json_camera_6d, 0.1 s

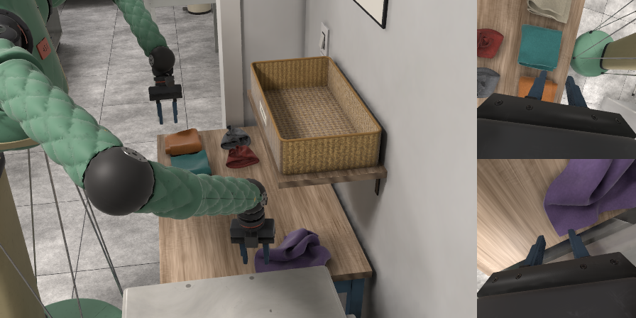R 46 264 1563, 10 83 55, 99 -2 -16, 45. L -242 -133 2032, 9 98 16, -99 10 -10, 38. Base. Camera 1871, -3 -85 -52
{"right": {"position": [0.046, 0.264, 1.563], "rotation": [0.119, -0.554, 0.824, 0.988, -0.019, -0.156], "gripper": 0.045}, "left": {"position": [-0.242, -0.133, 2.032], "rotation": [0.111, 0.149, -0.983, -0.990, 0.102, -0.097], "gripper": 0.038}, "base": [0.000, 0.000, 0.000]}

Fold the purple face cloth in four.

{"right": {"position": [0.053, 0.279, 1.571], "rotation": [-0.007, -0.543, 0.839, 0.995, -0.085, -0.047], "gripper": 0.045}, "left": {"position": [-0.241, -0.133, 2.032], "rotation": [0.111, 0.148, -0.983, -0.990, 0.102, -0.097], "gripper": 0.038}, "base": [0.000, 0.000, 0.000]}
